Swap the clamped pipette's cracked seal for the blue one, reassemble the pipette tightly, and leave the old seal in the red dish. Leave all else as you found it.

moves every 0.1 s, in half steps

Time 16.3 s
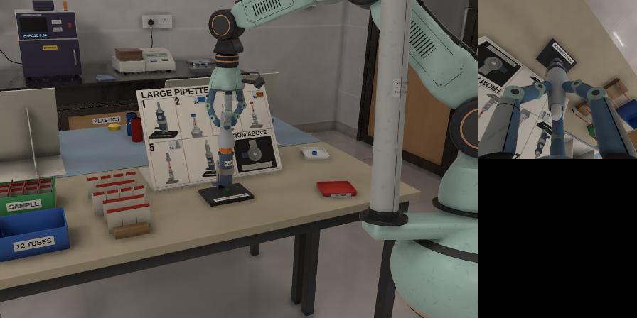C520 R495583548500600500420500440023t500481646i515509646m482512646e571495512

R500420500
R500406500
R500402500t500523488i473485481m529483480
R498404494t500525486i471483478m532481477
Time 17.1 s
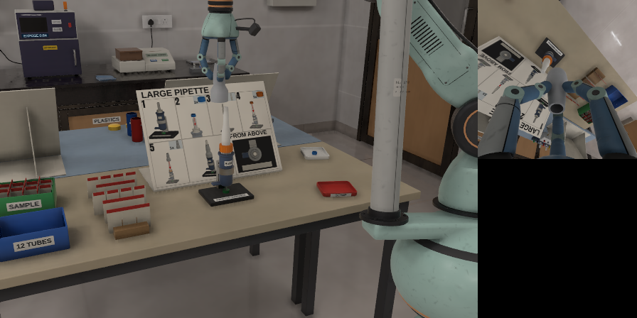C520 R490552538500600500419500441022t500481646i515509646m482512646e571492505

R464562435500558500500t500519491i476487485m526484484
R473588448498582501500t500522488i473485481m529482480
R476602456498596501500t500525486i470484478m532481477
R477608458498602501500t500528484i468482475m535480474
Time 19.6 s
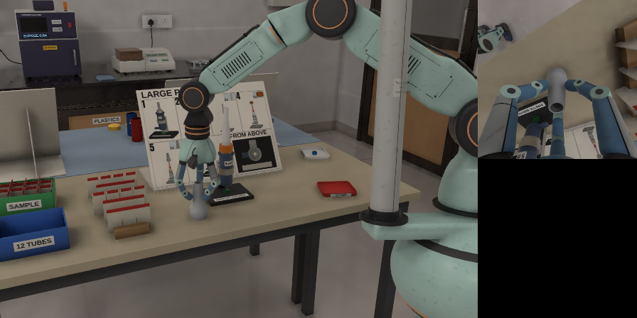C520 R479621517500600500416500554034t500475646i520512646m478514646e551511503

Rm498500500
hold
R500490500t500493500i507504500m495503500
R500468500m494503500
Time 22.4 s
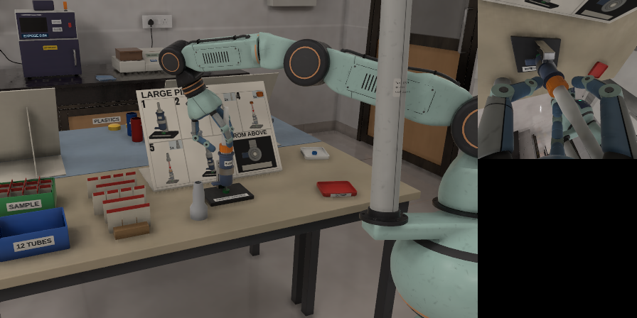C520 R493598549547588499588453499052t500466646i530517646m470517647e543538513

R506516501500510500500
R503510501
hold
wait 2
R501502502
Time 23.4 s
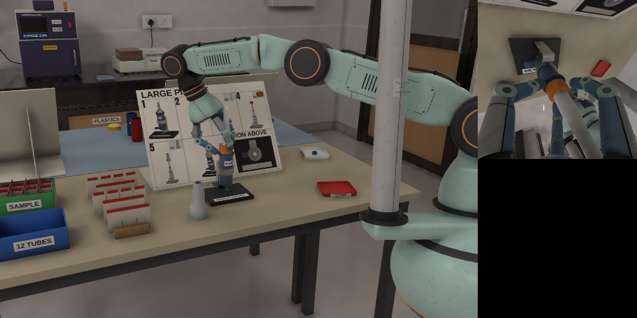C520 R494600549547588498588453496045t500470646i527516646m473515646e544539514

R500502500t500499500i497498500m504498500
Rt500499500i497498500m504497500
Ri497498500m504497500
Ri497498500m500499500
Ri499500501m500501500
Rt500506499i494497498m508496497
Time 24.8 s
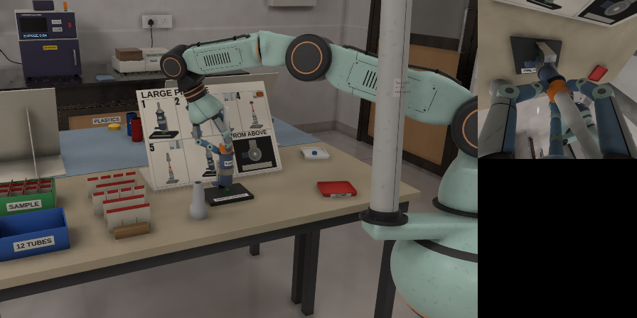C520 R494600549546589503588454506032t500476644i520513646m477509646e544536513

R501500494499454498500t500518492i474484484m531488482
R503500493502450499500
R503500493502448499500t500517492i475481483m532493483
R502500496501448497500i475478481m531496484
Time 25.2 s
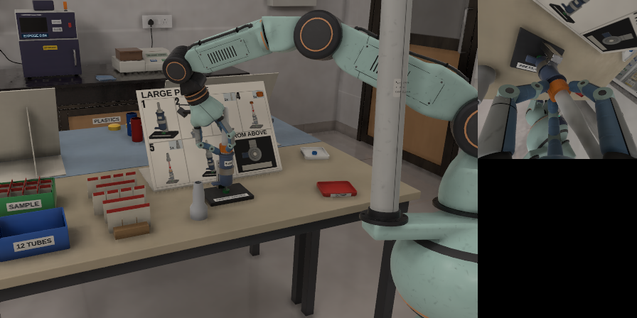C520 R494600548542589520580454538032t500477644i520518647m479503644e547523509

R503500498501450497500i476475481m531499486
R503500498501448497500i475474480m531502487
R503500498502448499500t500511495i471481480m532504487
R504500499502448499500
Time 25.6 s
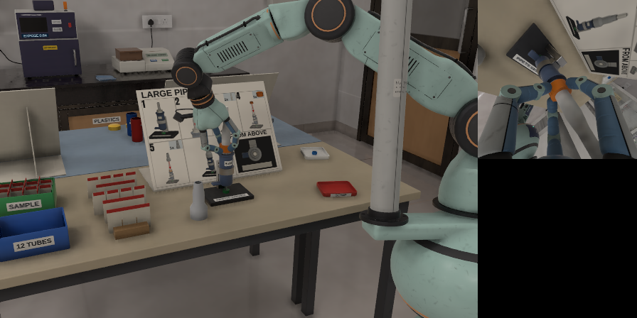C520 R494600548532588534560453565027t500482642i524510646m479502643e551513506

R504500499500452500500i471483481m532505487
R501500502500470500500
Rt500510496i470487482m532502485
hold
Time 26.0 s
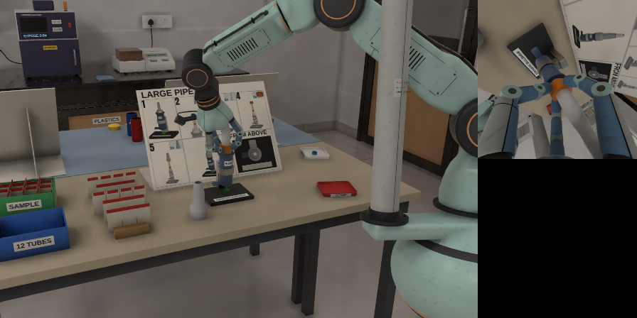C520 R495600547526588539547453575027t500483642i525505645m480509646e555507504

Rt500508497i466491480m532496483
R499500506500498500500t500504498i471497486m529494484
R500500507500484500500t500501500i474502490m524495487
R502500506503468501500t500498501i476504493m521496490
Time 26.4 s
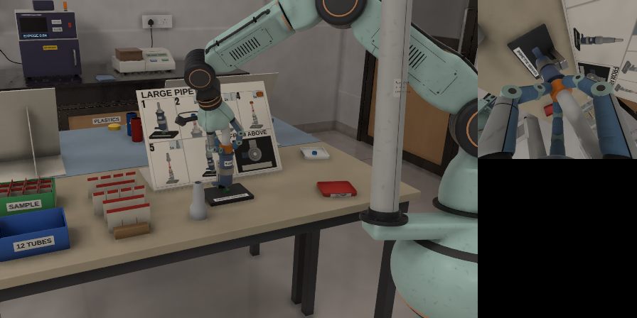C520 R495600547522588541540453579028t500482642i524503644m480512647e556505504

R503498505503448501500t500497502i478506494m519496491
R507498503500430500500t500496502i480507495m518496492
R507500503500424500500t500496501i482507495m518497492
R508498504500422500500t500497501i483506496m517498493
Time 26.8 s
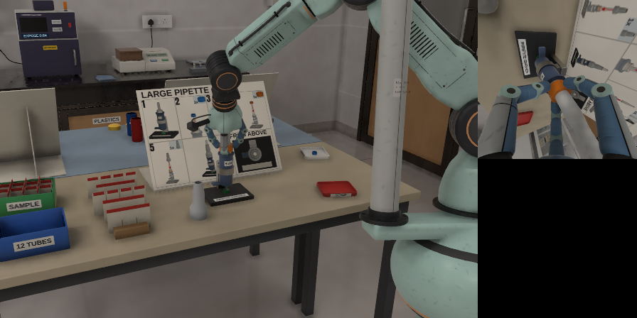C520 R495600547498588547496453588030t500479644i522507645m477510646e565496503

R508498504500422500500t500497501i484505496
R507500507500424500500t500502500i489499497m514496495
R507498507500424500500t500503499
R504498507500422500500
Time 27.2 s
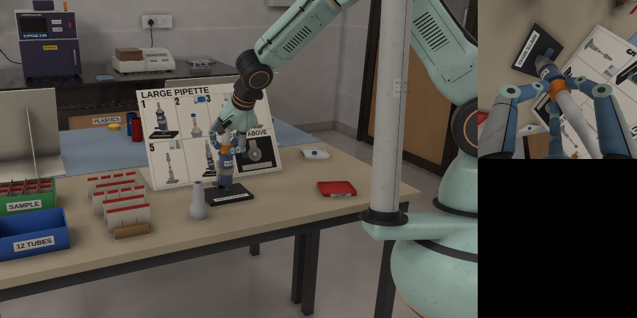C520 R497600548473588538448453571031t500479644i523509646m477507646e576488505

R503500508501434502500i489498496
R502500506500444500500m513499496
R502500506500450500500m513500496
R500500507500454500500
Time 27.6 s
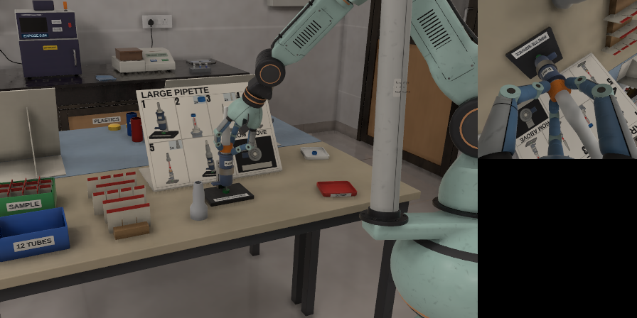C520 R497600548459588523423453543031t500479644i523509646m477506646e582486509

R500500507500456500500
R499500506500456500500
R499500506500454500500
R500500507500448500500i489499496
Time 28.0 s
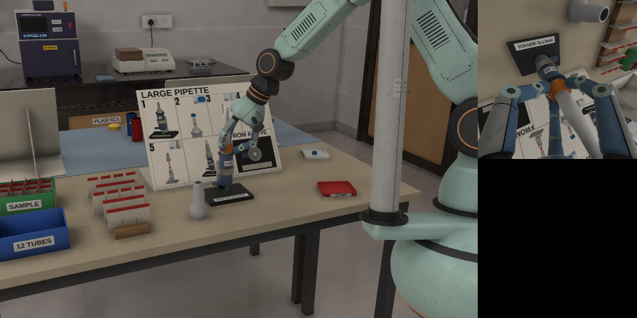C520 R497600549455588510414453519031t500479644i524509646m477506645e584487512

R497500507500442500500
R497500507500434500500t500501500
R497500507500426500500
R496500508500422500500
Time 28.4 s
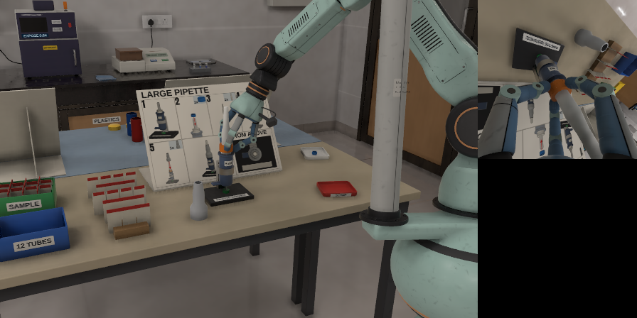C520 R497600550456588485417453469031t500479644i524509646m477506645e583491519

R494500506499422498500
R493500504499422498500
R493500504500422500500t500501499
R492500503500420500500
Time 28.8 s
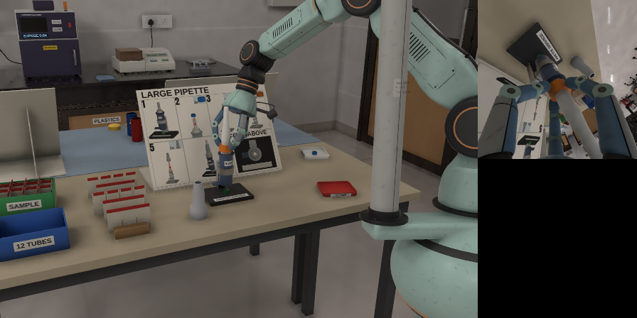C520 R496600551472588462448453428031t500479644i524509646m477506645e575502526

R494502502500422500500
R493502500500422500500
R492500498499422498500
R492500498501422497500
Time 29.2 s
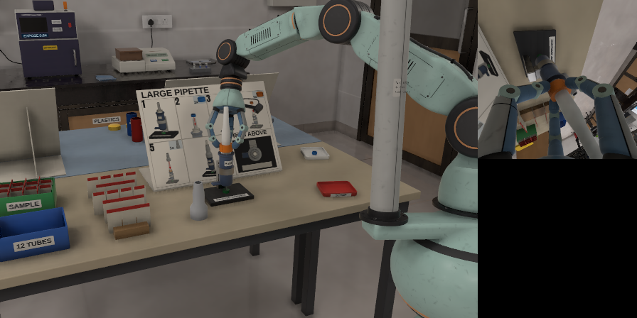C520 R495600551498588453497453412031t500479644i523509646m477506645e565517530

R493502497502420499500
R495500496500434500500
R498500497499452498500i490498497m510498497
R499502496501470497500t500501500i496499499m505500499
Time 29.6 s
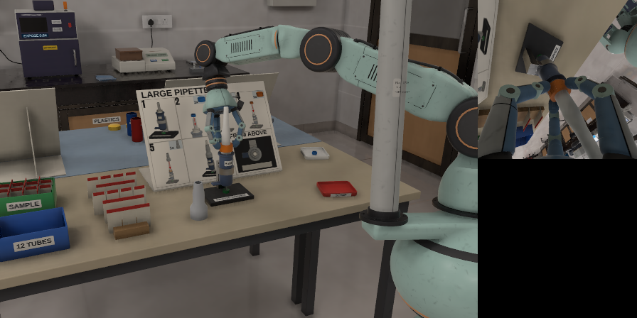C520 R495600551518588457535453419031t500479644i523509646m477505645e555533528

Rt500499500i501500500m500501500
Rt500497500i503502500m498502500
Rt500496500i503503500m497503500
R502500499500500500500
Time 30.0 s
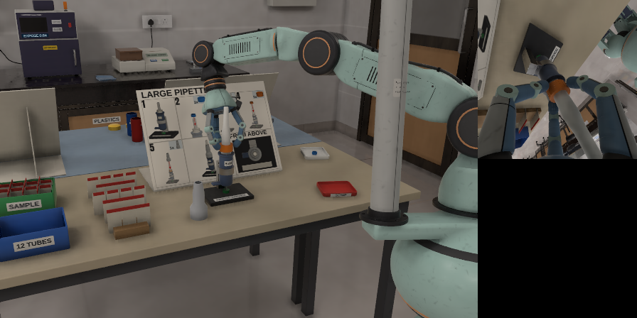C520 R495600550520588457537453420037t500476644i526511646m474507646e553535528

R500500500i502501500m499502500
R499502503500516500500t500492502i503504501m497506501
R503502505500538500500i503505501m497507501
R508500504500564500500t500494502m498507501
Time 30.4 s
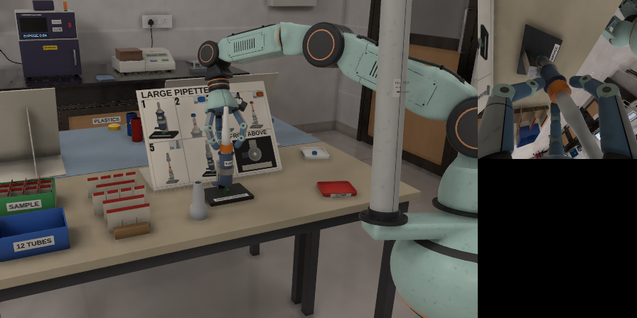C520 R495600551511588454520453414048t500468646i529515647m471513646e556530529

R509498503500588500500
R512498500498602501500
R512498497499606503500t500499500i500501500m500501500
R511498495501606502500
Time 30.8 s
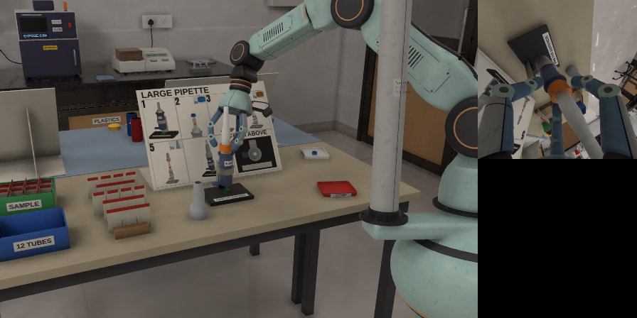C520 R496600551476588460455453424051t500466646i529516647m471516647e571509529

R510498493500604500500
R509498492500604500500
R506500491500602500500
R503500491500590500500
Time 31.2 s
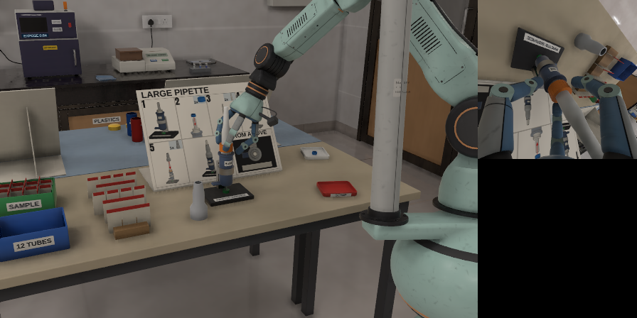C520 R497600550455588488415453478051t500466646i529517647m471516647e582493520

R502498492501576502500
R500498493500568500500
R500500493500560500500
R498500494500550500500
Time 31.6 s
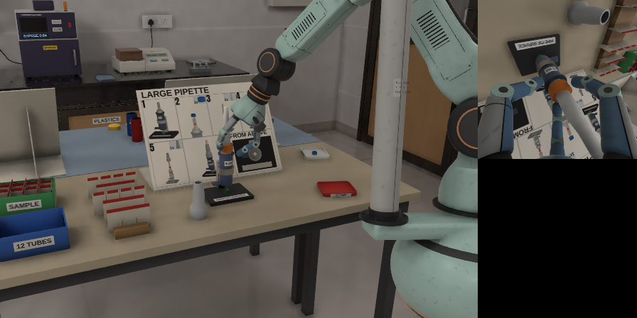C520 R497600549454588509413453516051t500466646i529517647m471516647e584487513

R497500495500544500500
R497500495500542500500
R498500494498542501500
R497500495498546501500
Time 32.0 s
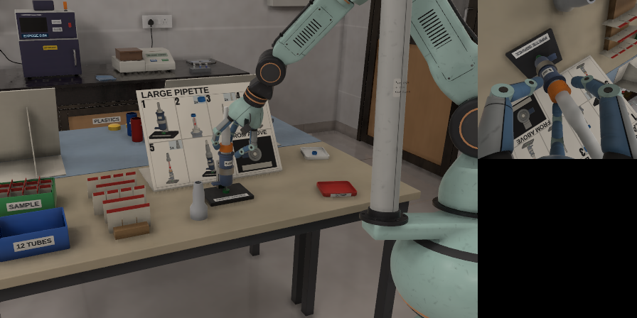C520 R497600548460588524425453547051t500466646i529517647m471516647e583486509

R495500496500554500500
R494500499500562500500
R493500497500566500500
R492500496500580500500
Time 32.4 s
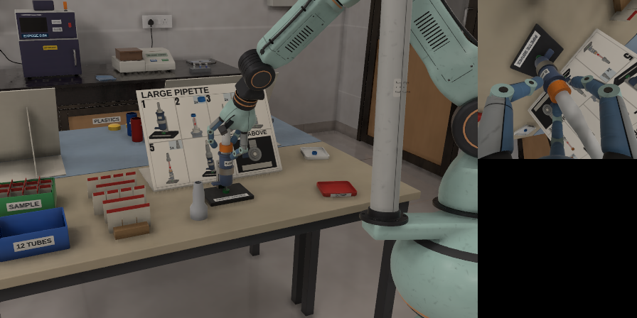C520 R496600548476588540455453576051t500466646i529517647m471516647e577488506

R491500497500596500500
R487500499500604500500
R487502499500606500500
R488502500500606500500
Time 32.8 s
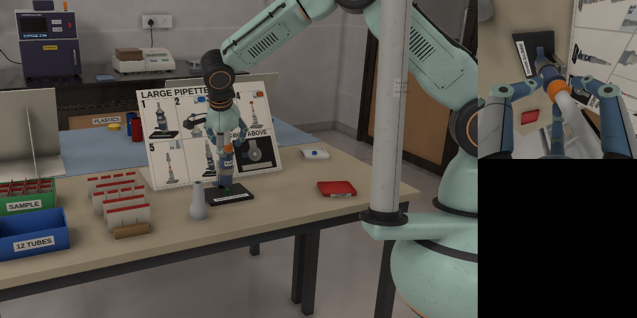C520 R495600548511588545522453586051t500466646i529517647m471516647e563498503

R491502504500606500500
R491502508500606500500
R492502510500604500500
R495502511499604498500
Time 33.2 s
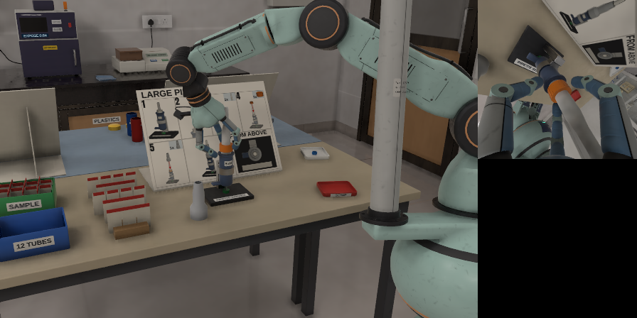C520 R493600548540588523577453544051t500466646i529517647m471516647e549517507

R498502511499600498500
R502502511500582500500
R506500508500560500500
R503498505500530500500
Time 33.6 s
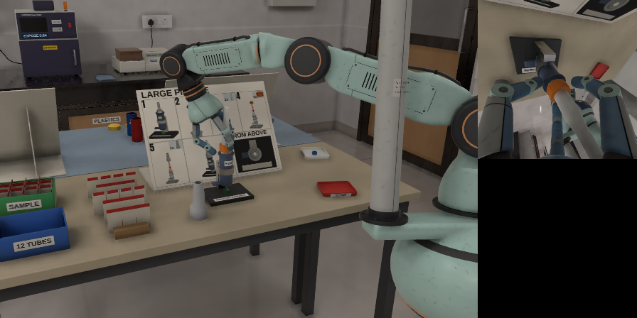C520 R494600549547588499588453497051t500466646i529517647m471516647e544537514

R501500502500510500500
hold
hold
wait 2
R501502502
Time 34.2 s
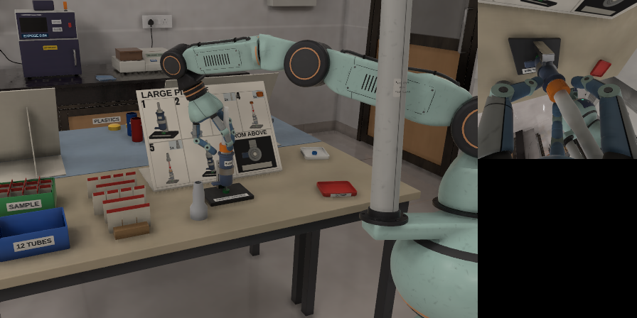C520 R494600549547588498588453496051t500466646i529517647m471516647e543539514

hold
hold
hold
Rt500504500i496498500m505498500
hold
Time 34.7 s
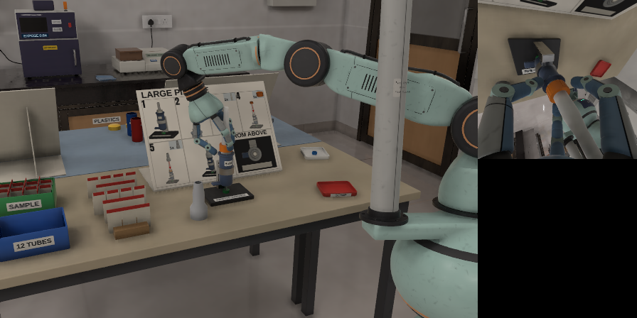C520 R494600549547588498588453496047t500468646i528516647m473516647e543539514

Rt500504500i496498500m505498500
Rt500504500i496498500m504497500
Rt500504500i496497500m504497500
Rt500499500i496497500m504497500
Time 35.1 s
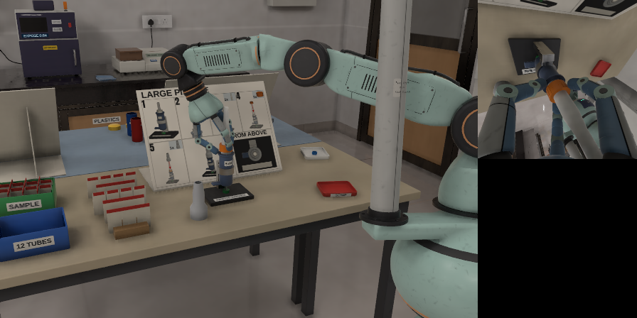C520 R494600549547588498588453496038t500472646i523513647m477513647e543539514

Ri496497500m500500499
Rt500501500i498499499m503498499
Rt500506499i494497497m507496497
Rt500509498i490495496m512493496
Rt500509497i489494495m513493495
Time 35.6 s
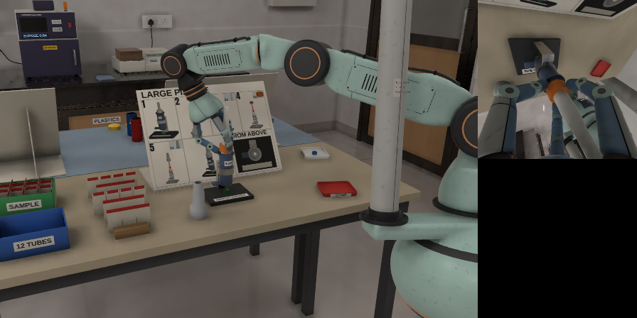C520 R494600549547588498588453496034t500475646i522512646m478512647e544539514

hold
R499500498499490498500
R499500496499474498500
R500500493500456500500
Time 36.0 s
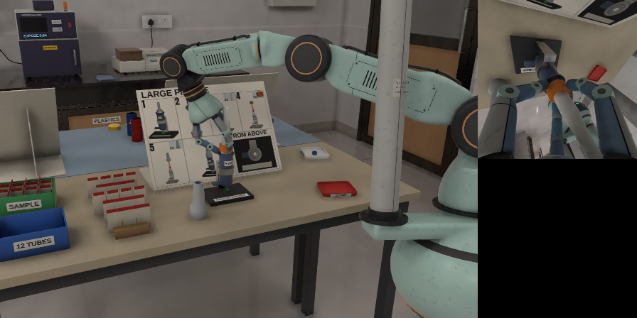C520 R494600549547588504588453508034t500476645i521512646m477512647e544536513

R502500492500436500500
R502500492500424500500
R503500491502418499500
R504500492502418499500
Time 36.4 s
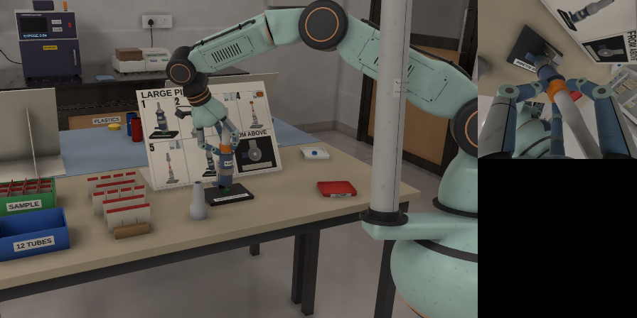C520 R494600549537588529570453554033t500476645i522512646m478512647e549518508

R504500492500418500500
R506498494500420500500
R507498496502420499500
R507500496502420499500
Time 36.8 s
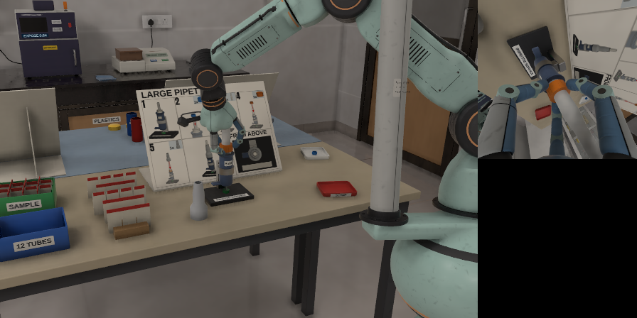C520 R495600548514588545526453584034t500476645i522512646m478512647e559502504

R508500497500420500500m513495494
R509498499499420498500
R509498499502420499500
R507498500502422499500
